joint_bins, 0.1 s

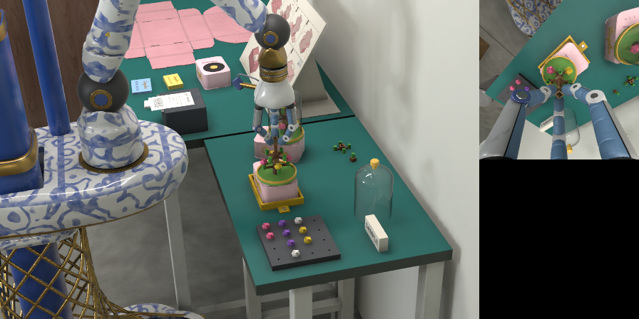R joints 8 13 -9 120 3 47 -37, 417 -102 159, 0 0 -100, 95 32 0, 11, tips 0 -13 146, 12 7 147, -12 7 147. Torso joints 524. Base. Camera 89 -1597 1053, 14 84 -53, 98 -19 -5

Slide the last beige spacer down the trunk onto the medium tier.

129 131 128 130 129 124 127 0 128 128 128 128 128 128 128 128 128 128 128 128 128
